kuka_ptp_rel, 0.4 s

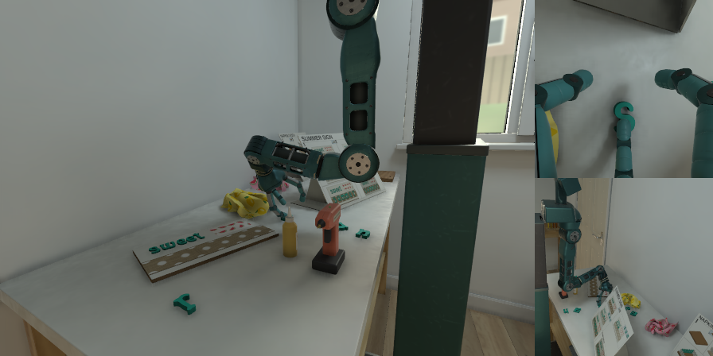R joints -18 -10 114 -49 -93 -153, 300 -70 40, -29 -47 -83, -87 49 3, 74, tips 0 -46 152, 40 23 152, -38 22 152. Torso joints 711. Base. Camera -142 619 287, 60 -78 -19, -80 -61 -3

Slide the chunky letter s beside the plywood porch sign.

PTP_REL {A1 -7.99, A2 -1.03, A3 0.34, A4 -0.60, A5 -6.09, A6 2.09}
GRIP(83.7)
SET_middle({middle_x -1.8, middle_y 1.5, middle_z 0.4})
